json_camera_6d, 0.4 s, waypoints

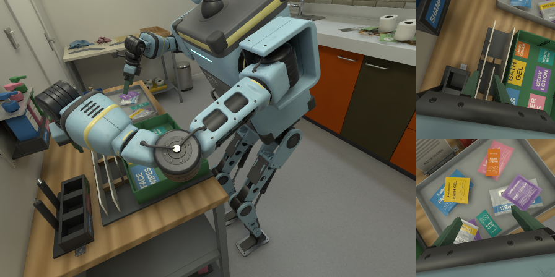R -401 -259 1124, -34 78 52, -8 -57 81, 110. L -371 23 690, -14 53 84, 85 -36 37, 32. Base. Camera 1352, -9 -80 -59
{"right": {"position": [-0.401, -0.259, 1.124], "rotation": [-0.938, -0.231, -0.257, -0.081, -0.575, 0.814], "gripper": 0.110}, "left": {"position": [-0.371, 0.023, 0.690], "rotation": [-0.499, -0.768, 0.400, 0.855, -0.362, 0.372], "gripper": 0.032}, "base": [0.000, 0.000, 0.000]}

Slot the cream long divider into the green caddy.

{"right": {"position": [-0.400, -0.258, 1.124], "rotation": [-0.938, -0.231, -0.257, -0.081, -0.575, 0.814], "gripper": 0.110}, "left": {"position": [-0.373, 0.052, 0.701], "rotation": [-0.463, -0.786, 0.411, 0.877, -0.337, 0.342], "gripper": 0.032}, "base": [0.000, 0.000, 0.000]}
